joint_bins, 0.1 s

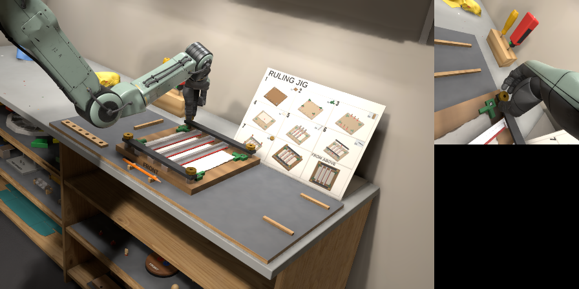R joints 7 30 84 24 -86 -40, 724 17 844, 0 -2 -100, 79 61 -1, 30, tips 19 32 148, 31 80 150, 8 81 150, -13 48 79. Torso joints 591. Base. Camera -349 -937 1406, 72 55 -42, 64 -75 12

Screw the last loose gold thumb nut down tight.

130 137 111 139 118 98 67 128 128 128 128 128 128 128 128 128 128 128 128 128 128 128 128
